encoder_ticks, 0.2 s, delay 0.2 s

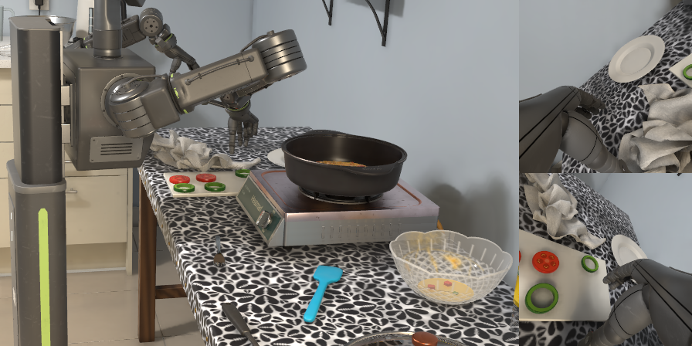R joints 116 19 -112 123 -112 45 -114, 399 70 137, 0 -1 -100, 63 78 -1, 77, tips 13 -5 104, 20 84 106, 6 84 105, -8 34 55, -18 33 49. L joints -61 72 88 126 86 -81 18, 364 437 225, 0 0 -100, -100 0 0, 81, tips 13 10 103, 18 -89 104, 3 -90 105, -11 -90 102, -24 -88 86. Torso joints 605. Base. Camera -325 -1831 682, 37 88 -29, 93 -37 5
3363,2265,770,3442,769,2560,753,77,13,-5,104,20,84,106,6,84,105,-8,34,55,-18,33,49,1358,2867,3048,3483,3030,1127,2257,81,13,10,103,18,-89,104,3,-90,105,-11,-90,102,-24,-88,86,605,0,0,2048

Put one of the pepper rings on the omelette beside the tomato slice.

3215,2147,736,3404,571,2558,824,77,13,-5,104,20,84,106,6,84,105,-8,34,55,-18,33,49,1358,2867,3048,3484,3031,1127,2257,81,13,10,103,18,-89,104,3,-90,105,-11,-90,102,-24,-88,86,605,0,0,2048
